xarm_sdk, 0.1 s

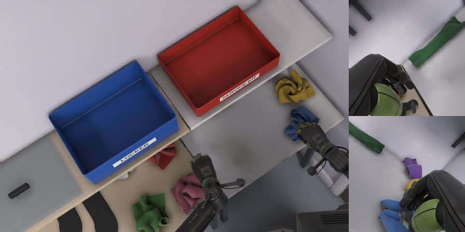R 406 -296 73, 42 -2 -91, 91 -3 42, 1, tips 16 43 120, 21 58 123, 4 61 124, -13 64 122, -28 66 109. L 519 80 103, 33 -9 -94, -91 24 -35, 18, tips 15 -30 124, 21 -63 126, 4 -63 125, -13 -64 121, -27 -65 110. Base. Camera 51 321 1932, 36 -13 -92, -55 -83 -10
right.set_servo_cartesian([405.9, -295.7, 72.7, 155.1, 0.2, 88.2])
right.set_gripper_position(7)
right.move_thumb(16.1, 43.4, 120.1)
right.move_index(20.9, 57.8, 123.2)
right.move_middle(4.1, 60.6, 123.6)
right.move_ring(-12.9, 64.0, 121.8)
right.move_little(-27.5, 65.8, 109.2)
left.set_servo_cartesian([518.7, 79.6, 102.9, -159.8, 0.1, -104.7])
left.set_gripper_position(156)
left.move_thumb(14.9, -30.5, 124.3)
left.move_index(21.2, -63.2, 125.6)
left.move_middle(3.8, -63.0, 125.4)
left.move_ring(-12.5, -63.9, 121.4)
left.move_little(-27.2, -65.3, 109.6)
base.move(0.0, 0.0, 0.0)

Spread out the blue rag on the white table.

right.set_servo_cartesian([406.2, -289.7, 65.8, 154.7, 0.2, 89.2])
right.set_gripper_position(0)
right.move_thumb(15.1, 35.4, 123.1)
right.move_index(21.0, 61.8, 124.2)
right.move_middle(4.1, 62.6, 124.6)
right.move_ring(-12.9, 63.9, 121.8)
right.move_little(-27.1, 66.0, 109.2)
left.set_servo_cartesian([518.7, 79.3, 102.9, -159.7, 0.1, -104.7])
left.set_gripper_position(158)
left.move_thumb(15.0, -30.9, 124.3)
left.move_index(21.2, -63.2, 125.7)
left.move_middle(3.8, -63.0, 125.7)
left.move_little(-27.2, -65.4, 109.6)
base.move(0.1, 0.0, 0.0)
